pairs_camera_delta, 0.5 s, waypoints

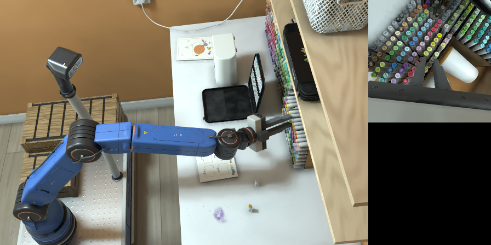R 387 -6 1657, 87 -30 38, -11 -89 -44, 21. Camera 1544, -10 -58 -81

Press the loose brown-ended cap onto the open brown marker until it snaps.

position x=-32 y=+12 z=-17 rotation rx=+5.5 ry=+1.3 rz=+6.2
